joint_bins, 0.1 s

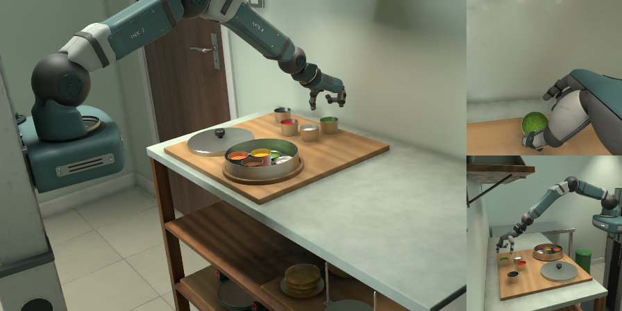R joints -10 63 68 3 44, 811 165 107, 19 45 -87, 92 -40 -1, 45, tips 15 5 124, 15 88 126, 6 43 74. Torso joints 730. Camera -67 -1126 606, 37 85 -38, 90 -43 -10

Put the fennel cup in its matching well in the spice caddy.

128 129 127 128 128 122 128 128 128 128 128 128 128 128 128 128
